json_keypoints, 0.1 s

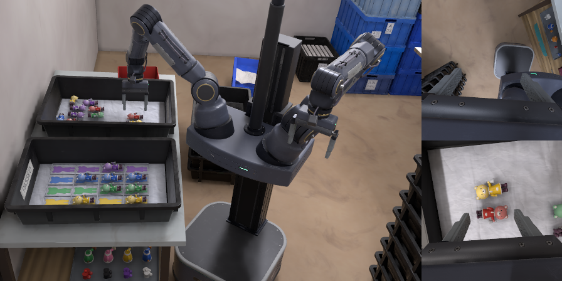R 69 -536 68, 23 16 -96, 58 -81 0, 81. L 300 300 376, 0 0 -100, 0 -100 0, 110. Base. Camera 1458 532 1184, -73 -35 -59, -50 86 9
{"right": {"points": [42.3, -555.9, 183.2, 39.9, -495.2, 68.0, 98.8, -577.6, 67.9]}, "left": {"points": [300.2, 300.2, 495.6, 300.1, 235.2, 375.5, 300.1, 365.2, 375.6]}, "base": [0.0, 0.0, 0.000]}

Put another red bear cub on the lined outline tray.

{"right": {"points": [42.5, -555.3, 171.7, 40.1, -494.6, 56.6, 99.0, -576.9, 56.4]}, "left": {"points": [300.2, 300.5, 495.5, 300.1, 235.5, 375.5, 300.1, 365.5, 375.5]}, "base": [-0.2, 0.0, 0.000]}
